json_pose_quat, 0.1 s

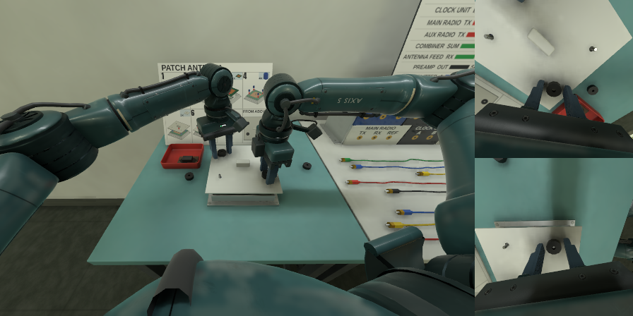R 365 -181 878, 0 0 -100, -100 7 0, 38. L 489 -83 877, 0 0 -100, -22 98 0, 38. Base. Head -16 42. Camera 110 -23 1194, 71 -21 -67, -28 -96 0
{"right": {"position": [0.365, -0.181, 0.878], "rotation": [0.001, 0.682, -0.732, -0.001], "gripper": 0.038}, "left": {"position": [0.489, -0.083, 0.877], "rotation": [0.000, -0.111, 0.994, 0.000], "gripper": 0.038}, "base": [0.000, 0.000, 0.000], "head": [-0.283, 0.733]}

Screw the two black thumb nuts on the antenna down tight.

{"right": {"rotation": [0.001, 0.824, -0.567, -0.001]}, "left": {"rotation": [0.000, -0.320, 0.947, 0.000]}, "head": [-0.280, 0.733]}
